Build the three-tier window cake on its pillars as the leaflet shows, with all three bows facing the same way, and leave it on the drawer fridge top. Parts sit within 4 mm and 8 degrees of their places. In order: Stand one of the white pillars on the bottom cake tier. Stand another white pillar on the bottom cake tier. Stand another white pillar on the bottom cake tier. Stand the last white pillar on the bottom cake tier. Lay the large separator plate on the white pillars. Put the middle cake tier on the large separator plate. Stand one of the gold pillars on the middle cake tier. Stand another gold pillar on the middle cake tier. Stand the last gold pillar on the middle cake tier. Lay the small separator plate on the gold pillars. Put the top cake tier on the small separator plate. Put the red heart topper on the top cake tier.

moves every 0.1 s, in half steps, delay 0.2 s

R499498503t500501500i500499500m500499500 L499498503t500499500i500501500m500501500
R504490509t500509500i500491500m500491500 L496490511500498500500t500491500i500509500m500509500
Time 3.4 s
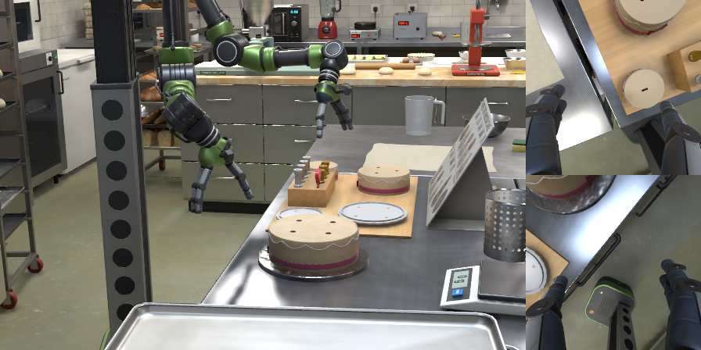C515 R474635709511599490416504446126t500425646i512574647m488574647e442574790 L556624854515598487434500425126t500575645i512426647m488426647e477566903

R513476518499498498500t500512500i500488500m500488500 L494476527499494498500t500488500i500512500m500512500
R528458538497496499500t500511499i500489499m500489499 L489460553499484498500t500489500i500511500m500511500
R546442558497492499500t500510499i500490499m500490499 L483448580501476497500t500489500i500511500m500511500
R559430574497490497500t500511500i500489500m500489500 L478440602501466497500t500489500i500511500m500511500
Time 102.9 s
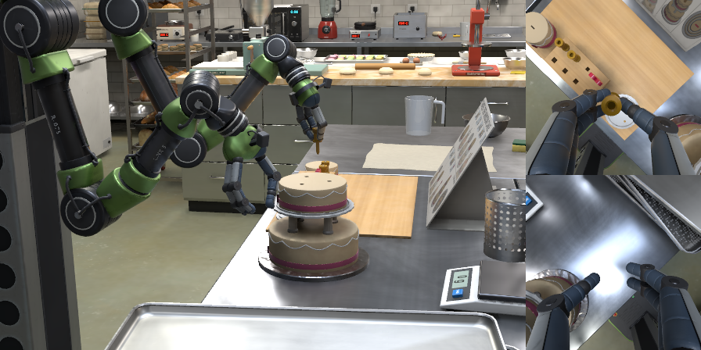C515 R495609613520594473420500440036t500473645i512526647m488526646e410616638 L534605752526595518544505411008t500514645i512488646m488489646e450612756

L474474369497510503500
L476476368497510503500
L476478368497510503500
L476478368498510501500
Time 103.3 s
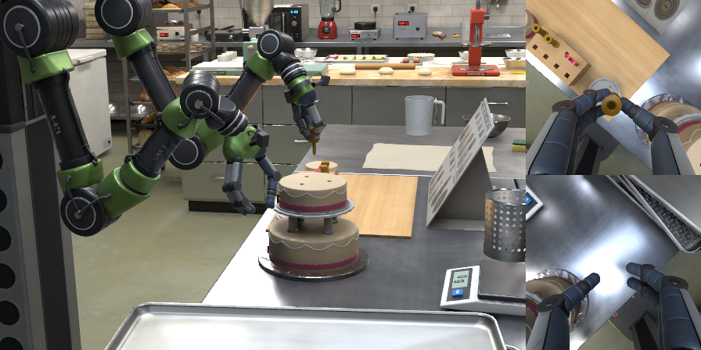C515 R495609613520594473420500440036t500473645i512526647m488526646e410616638 L530600729526595516539505408008t500514645i512488646m488489646e451611747

L476480368498510501500
L476482368498510501500
L474484369499510503500
L473486367498508501500
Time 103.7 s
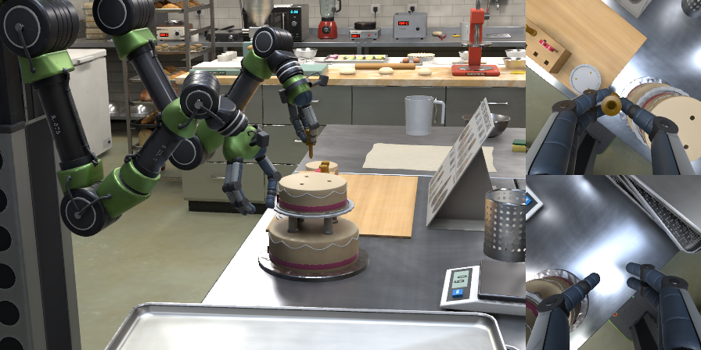C515 R495609613520594473420500440036t500473645i512526647m488526646e410616638 L526597706526596514534505406008t500514645i512488646m488489646e454608738

L473488367498508501500
L474492369498508501500
L477494375498506501500
L479500385498506501500
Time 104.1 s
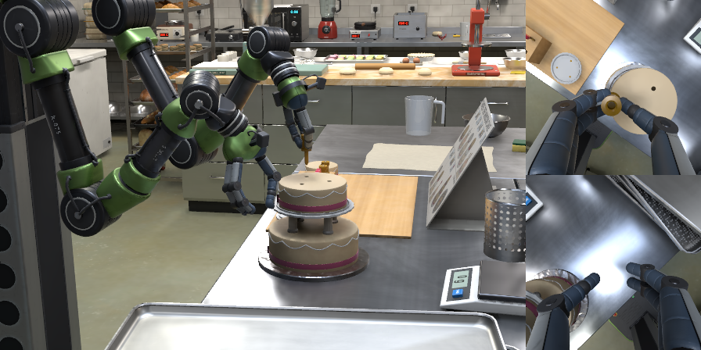C515 R495609613520594473420500440036t500473645i512526647m488526646e410616638 L522595683525596513529505404008t500514645i512488646m488489646e455605726

L484510415
L488518448
L493518479
hold
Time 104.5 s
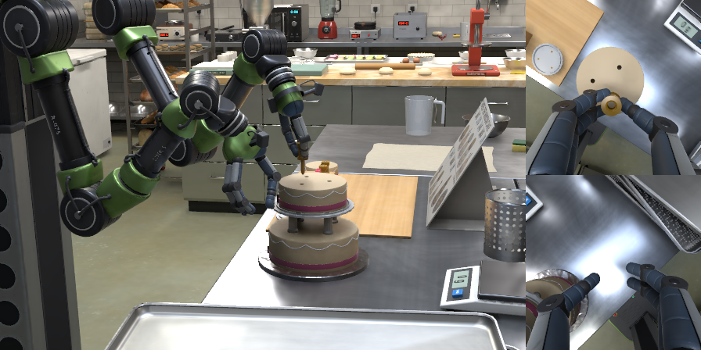C515 R495609612520594473420500440036t500473645i512526647m488526646e410616638 L519596664525596512526505404008t500514645i512488646m488489646e455601716

hold
hold
L499498503
hold
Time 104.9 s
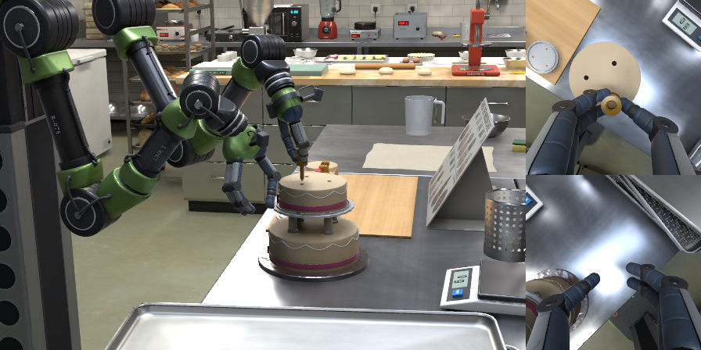C515 R495609613521594473420500440036t500473645i512526647m488526646e410616638 L519598662525596511526505404008t500514645i512488646m488489646e454602716

hold
hold
Lm500505498
L498498505
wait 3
L499500503
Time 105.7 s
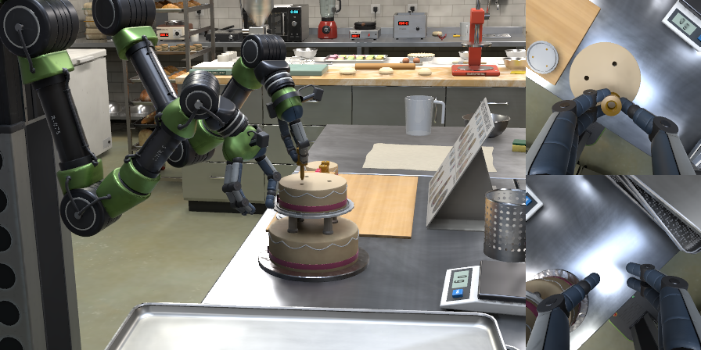C515 R495609613521594473420500440036t500473645i512526647m488526646e410616638 L519597662525596511526505404008t500514645i512488646m488489646e454602716

L499502503502500499500
L497504503505500496500
L496506502
L496510502
L498512501
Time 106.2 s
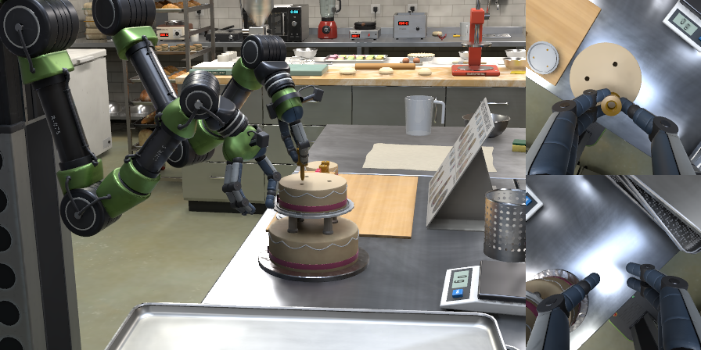C515 R495609613520594473420500440036t500473645i512526647m488526646e410616638 L519598663526596512526505404008t500514645i512488646m488489646e453602716

L499514503
L499512503
L497512503
L497512503
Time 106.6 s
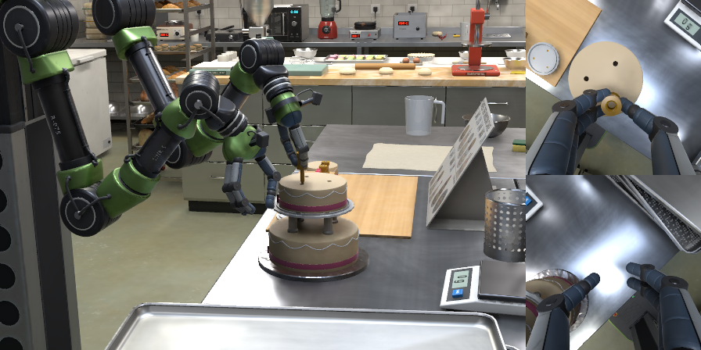C515 R495609613521594473420500440036t500473645i512526647m488526646e410616638 L519600662527595513526506404008t500514645i512488646m488489646e452603717

L497514503
L499514503
L499514503
L498512501
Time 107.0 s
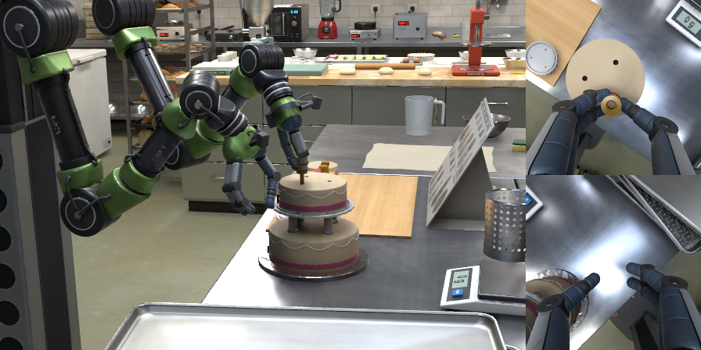C515 R495609613521594473420500440036t500473645i512526647m488526646e410616638 L519603663527595513526506404008t500514645i512488646m488489646e451604718

L498512501
L498514501
L499514503
L499514503
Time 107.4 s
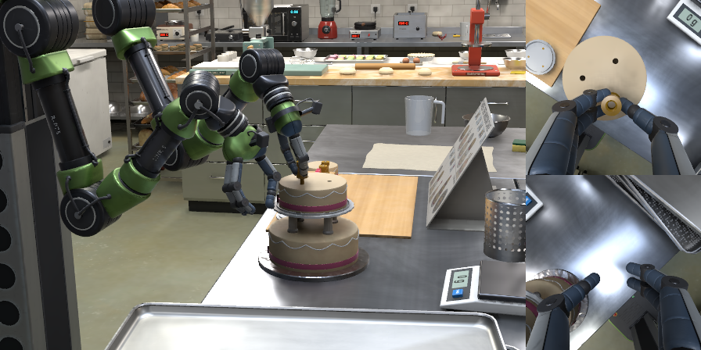C515 R495609613520594473420500440036t500473645i512526647m488526646e410616638 L519605663527595513526506404008t500514645i512488646m488489646e450604719

L497512503
L497512503
hold
L499504503i500509496
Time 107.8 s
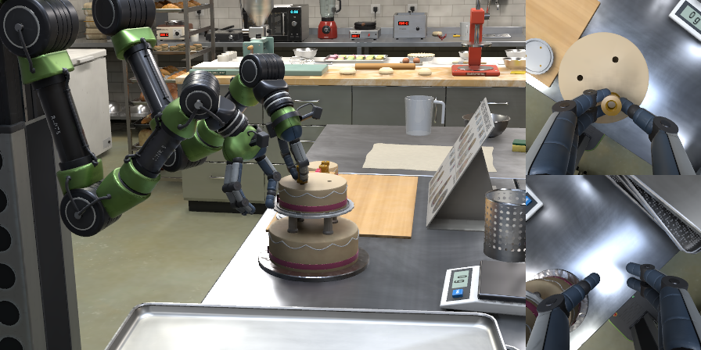C515 R495609613521594473420500440036t500473645i512526647m488526646e410616638 L519608663527595513526506404008t500514645i512488646m488489646e449605720

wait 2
Lt500496499i500504499m500502500
Lt500499500i500500501m500500501
Lt500501500i500498500m500498500
Lt500503500i500497500m500497500
Lt500504500i500496500m500496500
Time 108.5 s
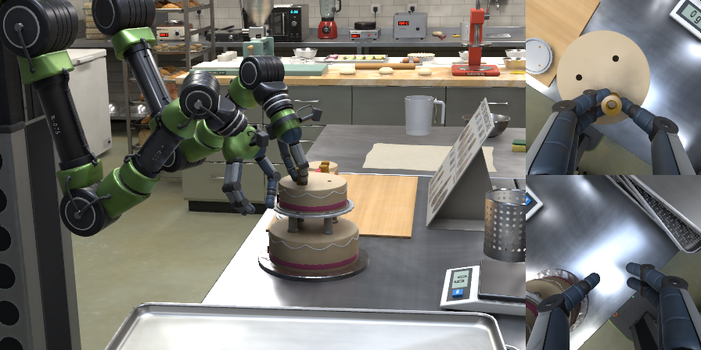C515 R495609613521594473420500440036t500473645i512526647m488526646e410616638 L519609663527595513526506404009t500514645i512487647m488489646e449606720

Lt500508500i500492500m500491500
Lt500506500
Lm500494500
hold
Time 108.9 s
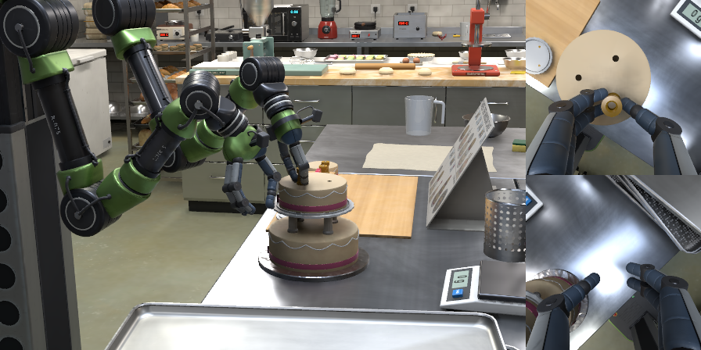C515 R495609613520594473420500440036t500473645i512526647m488526646e410616638 L519609663527595513526506404019t500519645i512483647m488484646e449606720

hold
L498498501
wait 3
L499478503
L499458507
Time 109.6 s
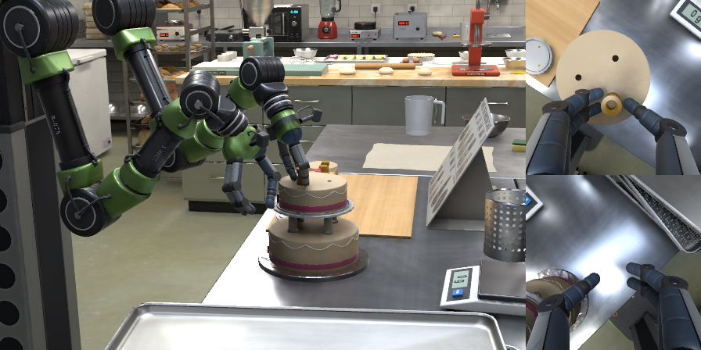C515 R495609613521594473420500440036t500473645i512526647m488526646e410616638 L519609663527595513526506404028t500523645i512478647m488478646e449606720

L503438525
L506436552500498500500
L512454586500496500500
L518480614500494500500
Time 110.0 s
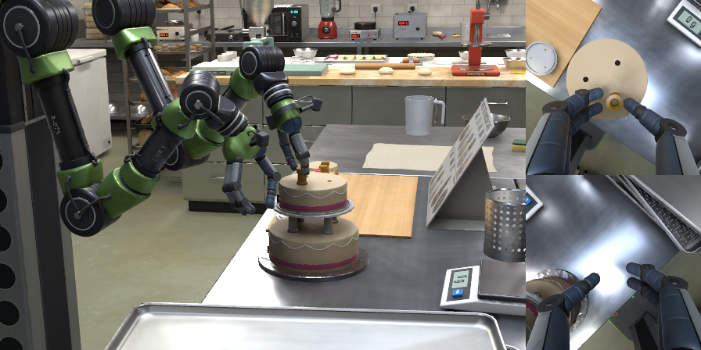C515 R495609613521594473420500440036t500473645i512526647m488526646e410616638 L519602665527595513526506404028t500523645i512478647m488478646e451604719

L521502631502492499500
L523512634502490499500
L522518633502490499500
L522520633500490500500
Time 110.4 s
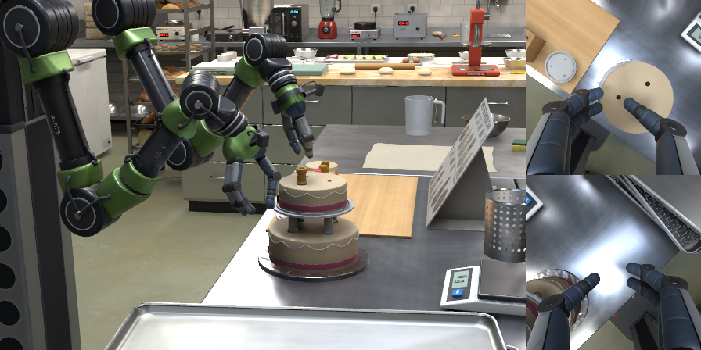C515 R495609613521594473420500440036t500473645i512526647m488526646e410616638 L522598684527595514530506405028t500523645i512478647m488478646e453606725

L519522632500490500500
L521524631501488497500
L521526631501488497500
L521528631501488497500
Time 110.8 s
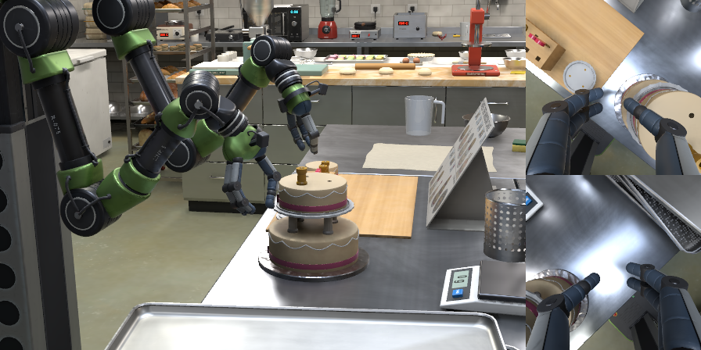C515 R495609613521594473420500440036t500473645i512526647m488526646e410616638 L527602707526595516535506407028t500523645i512478647m488478646e451610736

L521528631500488500500
L521530631502488499500
L520530629502488499500
L520530629501488497500
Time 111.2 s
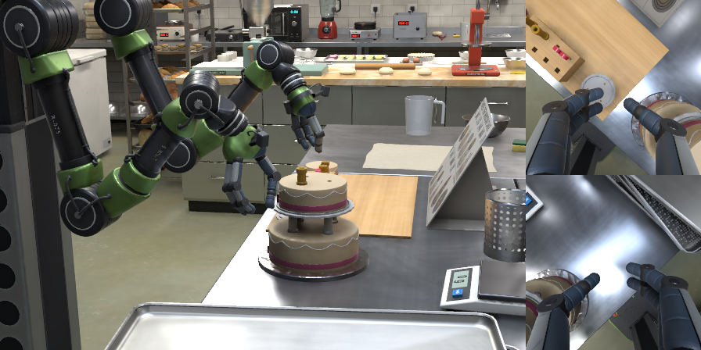C515 R495609613521594473420500440036t500473645i512526647m488526646e410616638 L531607729526595517542505409028t500523645i512478647m488478646e447612746

L520530629501488497500
L520532629501488497500
L520534629502488499500
L520534629502490499500
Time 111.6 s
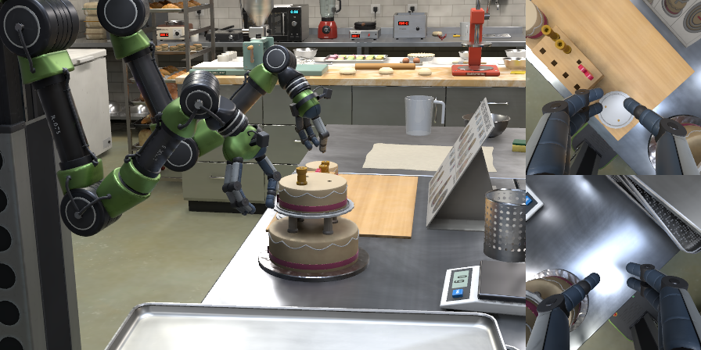C515 R495609613521594473420500440036t500473645i512526647m488526646e410616638 L535613752526595519548505413028t500523645i512478647m488478646e445613753

L520534627501490497500
L519536625499492498500
L519538621501492497500
L517538611502494499500
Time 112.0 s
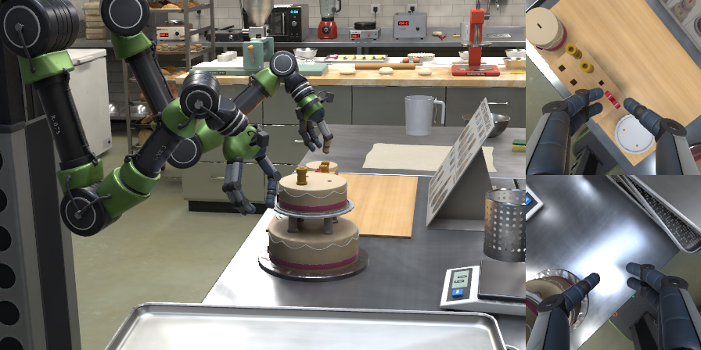C515 R495609613521594473420500440036t500473645i512526647m488526646e410616638 L539619774525595521554505416028t500523645i512478647m488478646e445613760

L511536583502494499500
L508532551
L502520523
hold
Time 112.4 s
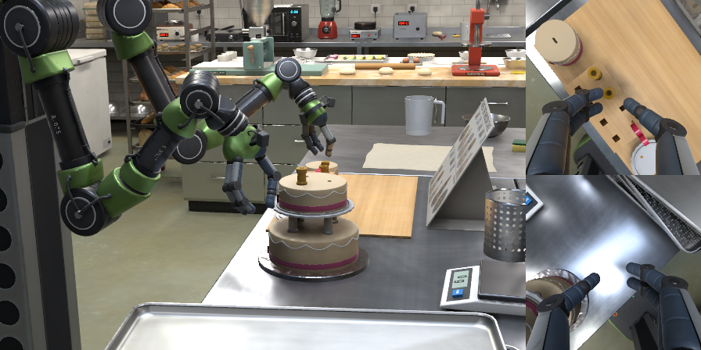C515 R495609613521594473420500440036t500473645i512526647m488526646e410616638 L542626792524595522557504418028t500523645i512478647m488478646e447612766

hold
L497498499
hold
hold
hold
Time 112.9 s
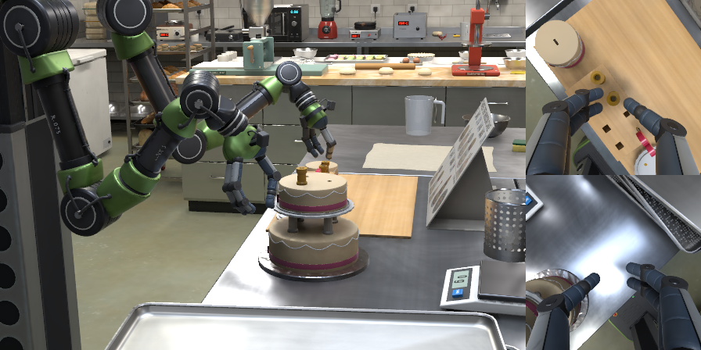C515 R495609613520594473420500440036t500473645i512526647m488526646e410616638 L542628794524594522557504418028t500523645i512478647m488478646e446612766

hold
L498498496
hold
L498498496
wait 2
L497514499
